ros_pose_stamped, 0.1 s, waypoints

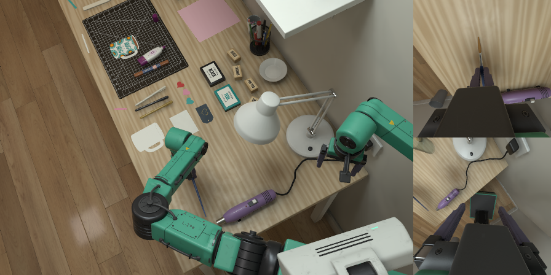R 388 40 319, 0 0 -100, 0 -100 0, 80. L 329 473 64, -13 -10 -99, 61 -80 0, 8. Camera -66 151 1423, 36 21 -91, 31 -95 -10
right_pose: {position: {x: 0.3883, y: 0.0396, z: 0.3193}, orientation: {x: 1.000, y: 0.000, z: -0.001, w: 0.001}}
right_gripper: {position: 0.0800}
left_pose: {position: {x: 0.3291, y: 0.4729, z: 0.0637}, orientation: {x: 0.944, y: 0.319, z: -0.077, w: 0.026}}
left_gripper: {position: 0.0077}

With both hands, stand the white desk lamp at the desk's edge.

right_pose: {position: {x: 0.3884, y: 0.0398, z: 0.3193}, orientation: {x: 1.000, y: 0.000, z: 0.000, w: 0.000}}
left_pose: {position: {x: 0.3704, y: 0.4458, z: 0.0635}, orientation: {x: 0.894, y: 0.440, z: -0.073, w: 0.036}}
left_gripper: {position: 0.0000}
